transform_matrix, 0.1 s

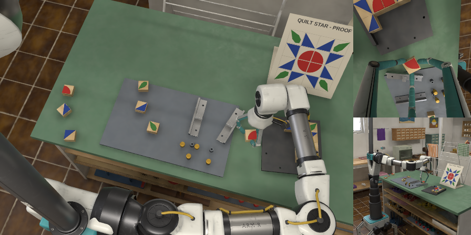R 468 -420 85, -1 0 -100, -74 67 1, 41, tips 0 -28 199, 21 12 199, -24 13 199. Base. Camera -72 -283 1333, 39 10 -91, 25 -97 0
matrix: -0.668 -0.744 -0.008 0.468 -0.744 0.668 0.004 -0.420 0.003 0.008 -1.000 0.085; gripper: 0.041; thumb: 0.000 -0.028 0.199; index: 0.021 0.012 0.199; middle: -0.024 0.013 0.199
base: 0.000 0.000 0.000

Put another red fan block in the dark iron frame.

matrix: -0.722 -0.692 0.005 0.493 -0.692 0.722 -0.006 -0.490 0.000 -0.008 -1.000 0.085; gripper: 0.026; thumb: 0.000 -0.020 0.197; index: 0.018 0.009 0.198; middle: -0.017 0.005 0.197
